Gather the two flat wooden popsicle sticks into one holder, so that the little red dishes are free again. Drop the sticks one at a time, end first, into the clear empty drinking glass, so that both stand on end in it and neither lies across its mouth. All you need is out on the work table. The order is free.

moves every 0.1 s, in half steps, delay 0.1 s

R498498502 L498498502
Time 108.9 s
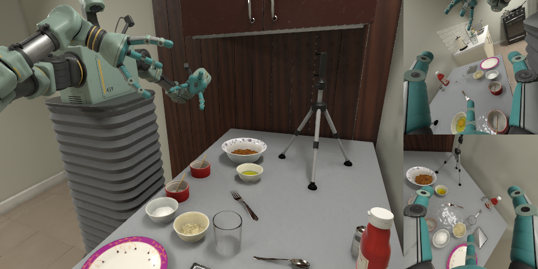C520 R467516433586550510511502401142t500418647i571541647m429541647e377521380 L486548516481507402402495519142t500582647i571459647m429459647e465573628

R498492502 L498492502
R498480502e502484500 L498480502e502482498
R498460502e502464500 L498460502e502464498
R498442502e502448500 L498442502e504448499
R498436502e504442501 L496436501e507444497
R498440502e504446501 L498440500e507446497
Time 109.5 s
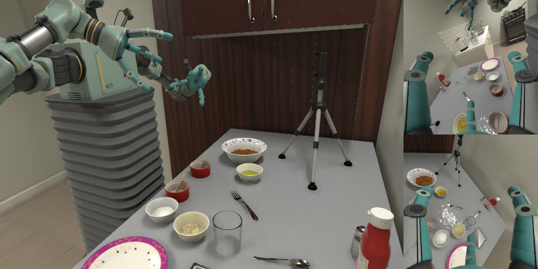C520 R467509433586550510511502401142t500418647i571541647m429541647e378513380 L486541516481507402402495519142t500582647i571459647m429459647e465565628

R498444500e502448500 L498444500e504448499
R498448500e502452500 L500450500e502450498
R498454500e500456500 L498454502e498454498
R498464502e496462499 L498464502e492458497
hold
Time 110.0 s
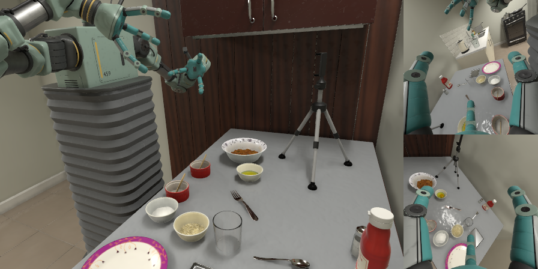C520 R467497433586550510511502401142t500418647i571541647m429541647e378502380 L486530516481507402402495519142t500582647i571459647m429459647e465554628

R496492501
hold
hold
hold
hold
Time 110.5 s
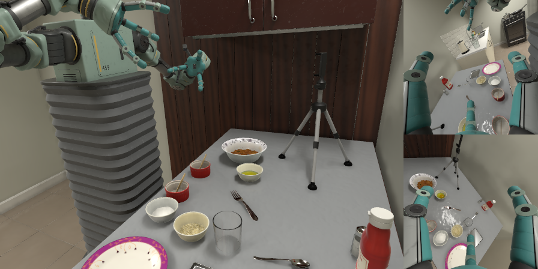C520 R467496433586550510511502401142t500418647i571541647m429541647e377501380 L486528516481507402402495519142t500582647i571459647m429459647e464553628

R511510508498498502500t500505500i496498500m504498500
R526526516495494503500t500512500i490494500m510494500
R542552530493490507500t500511500i490494500m510494500
R553570542490486511500t500509499i491495499m509495499
R553586554488484514500t500506500i491495500m509495500
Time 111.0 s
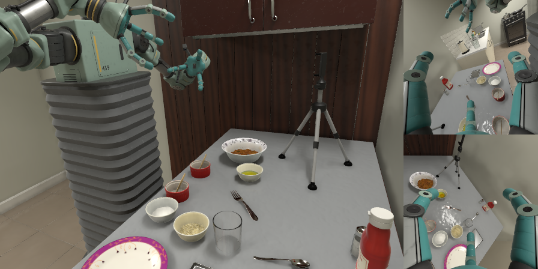C520 R472502436584552512515499401124t500430647i561535647m439535647e385504381 L486528516481507402402495519142t500582647i571459647m429459647e464553628

R549592564488482516500t500505500i490494500m510494500
R540594570486478516500t500506500i490494500m510494500
R534596574486476516500t500507500i490494500m510494500
R527596577486474516500t500508500i490494500m510494500
R521598578485474518500t500508500i490494500m510494500
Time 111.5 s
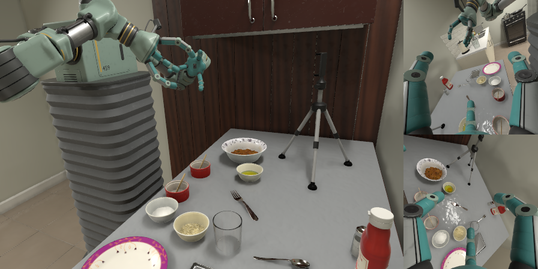C520 R482524450575564519531492405095t500440647i546527647m454527647e403512386 L486528516481507402402495519142t500582647i571459647m429459647e464553628

R517598579487474518500t500508500i490494500m510494500
R515598581487472518500t500508500i490494500m510494500
R511598580487470518500t500509500i489494500m511494500
R509596580487468518500t500511500i489494500m511494500
R507598580489466519500t500512500i489494500m511494500
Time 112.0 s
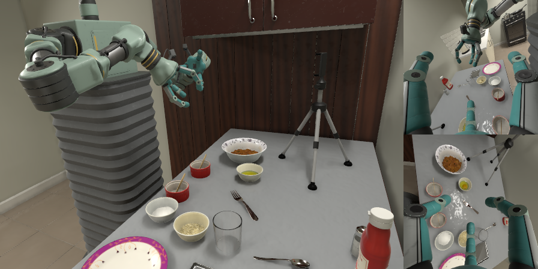C520 R486546468560576526551489415063t500453647i531518647m469518647e419520395 L486528516481507402402495519142t500582647i571459647m429459647e464553628

R507598580490466517500t500512500i489494500m511494500
R507600578492464517500t500512500i489494500m511494500
R507600578492466517500t500513500i495497500m505497500e550548558
R507600576494466515500t500513500i495497500m505497500e546550561
R510600574494468513500i498499499m502499499e543550565
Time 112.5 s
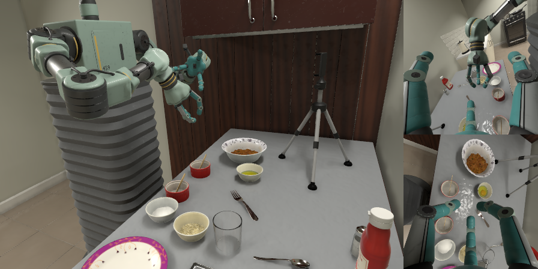C520 R488567484543584533571491431031t500471647i518510647m482510647e429527404 L486528516481507402402495519142t500582647i571459647m429459647e464553628

R512602572496470514500t500506497i489494495m511494495e539548566
R514604571496472512500t500503500i499499500m501499500e538548572
R516606569497474510500t500507498i493496497m507496497e534550576
R519606565499478508500t500513495i486492492m514492492e527552577
R518602559499486506500t500501500i501500500m499500500e517554575
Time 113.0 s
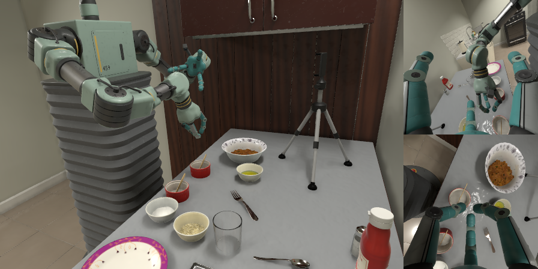C520 R491591501526589537586496449014t500482646i512507645m488507645e437538419 L486528516481507402402495519142t500582647i571459647m429459647e464553628

R517596551t500496503i508505504m492505504
R511580538
R508560525
R502534512t500499500
Ri501500500m499500500
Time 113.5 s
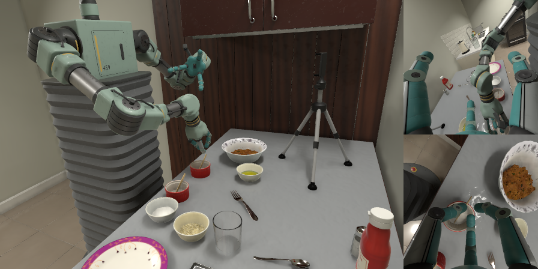C520 R494612512521590539589499455018t500483647i515509647m485509647e440549434 L486528516481507402402495519142t500582647i571459647m429459647e464553628

hold
hold
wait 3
R496494499
hold
R496494497
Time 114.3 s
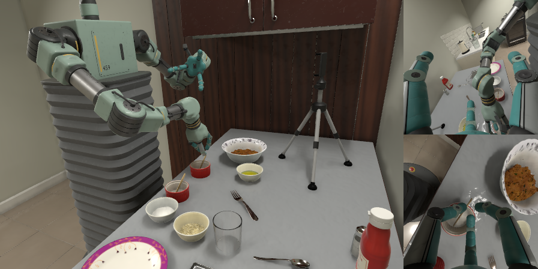C520 R494613512521590539589499454019t500483647i515509647m485509647e439550434 L486528516481507402402495519142t500582647i571459647m429459647e464553628

hold
hold
hold
R499508504
R503520508500502498500
R504530513500504498500
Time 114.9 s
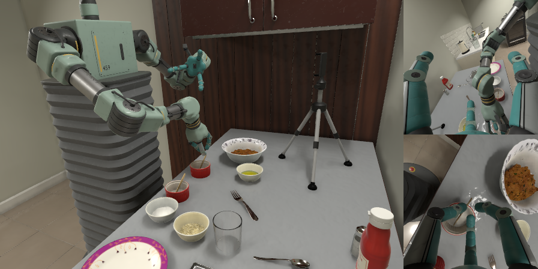C520 R495613512521590539589499454019t500483647i515509647m485509647e439550435 L486528516481507402402495519142t500582647i571459647m429459647e464553628

R505532511
R504530513
R505528511500502500500
R503518508
hold
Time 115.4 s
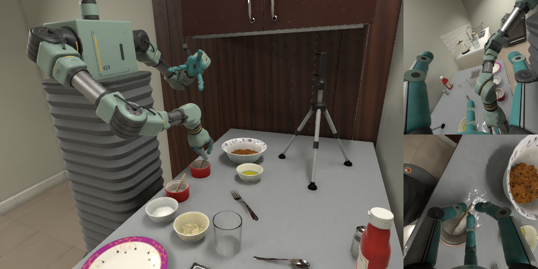C520 R496621515522590538588498452019t500483647i515509647m485509647e439554440 L486528516481507402402495519142t500582647i571459647m429459647e464553628

hold
hold
Rt500504500i496498500m504498500
Rt500505500
Rt500505500i496498500m504498500
Rt500505500i495497500m505497500
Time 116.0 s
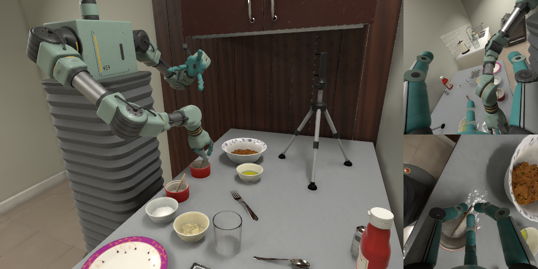C520 R496621515522590538588498452013t500486647i513507647m487507647e439554440 L486528516481507402402495519142t500582647i571459647m429459647e464553628

Rt500505500
Rt500505500i495497500m505497500
Rt500500499i495497500m501499500
Rt500502499i498498499m502498499
Rt500507496i493495495m507495495
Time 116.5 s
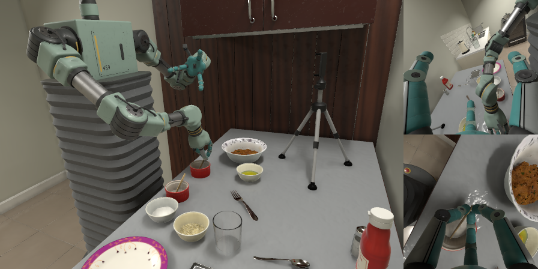C520 R496621515522590538588498452003t500490647i508505648m492505648e439554440 L486528516481507402402495519142t500582647i571459647m429459647e464553628

Rt500513494i489493491m513492491
R498494500t500515492i485491489m516490489
R498482500i486491490
R500466502
R502442502t500513493
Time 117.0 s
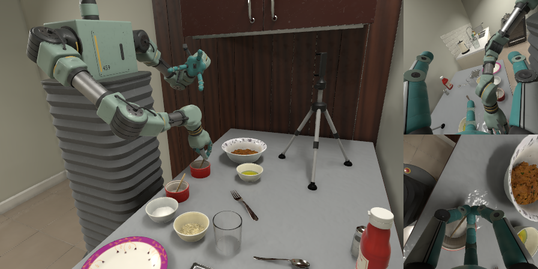C520 R497620516522590538588498452000t500492646i505505646m494504646e439553439 L486528516481507402402495519142t500582647i571459647m429459647e464553628

R504422499500504498500e519468482
R509404479501510494500e513462466
R515402454499518490500e503462450
R521414422500522488500
R524430402502526486500
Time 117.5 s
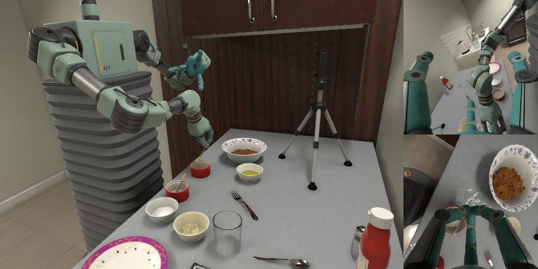C520 R499603511529589536584495446000t500492646i505504646m494504646e441545431 L486528516481507402402495519142t500582647i571459647m429459647e465553628

R526450389502528484500
R525462384505530480500
R523472382505532480500
R521478380505534479500
R518482377505534479500
